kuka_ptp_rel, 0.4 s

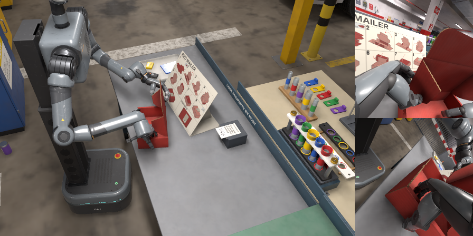R joints -11 37 -12 112 63 -70 -88, 415 -251 25, 29 -4 -96, -9 99 -7, 67, tips 17 5 123, 27 88 125, 6 88 125, -16 84 121. L joints 0 24 -47 111 3 -31 82, 477 -55 141, 7 -81 -58, -100 -9 0, 39, tips 17 -20 123, 26 -75 124, 6 -77 125, -15 -77 121. Torso joints 766. Base. Camera 462 -1391 1353, 6 70 -71, 100 -8 0

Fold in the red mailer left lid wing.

R: PTP_REL {A1 0.06, A2 0.01, A3 0.03, A4 -0.13, A5 0.11, A6 -0.01, A7 -0.09}
R: GRIP(69.4)
R: SET_thumb({thumb_x -0.2, thumb_y -2.9, thumb_z -0.7})
R: SET_index({index_x 0.0, index_y 1.4, index_z 0.4})
R: SET_middle({middle_x 0.0, middle_y 1.4, middle_z -0.8})
L: PTP_REL {A1 -5.98, A2 12.38, A3 3.74, A4 7.78, A5 6.34, A6 4.98, A7 -1.24}
L: GRIP(48.0)
L: SET_thumb({thumb_x -1.2, thumb_y -4.3, thumb_z -0.1})
L: SET_index({index_x 0.2, index_y 1.9, index_z 0.0})
L: SET_middle({middle_x 0.0, middle_y 2.1, middle_z 0.3})
L: SET_ring({ring_x 0.3, ring_y 3.5, ring_z 0.0})
SET_base({forward 0.0, left 0.0, turn_left 0.06})
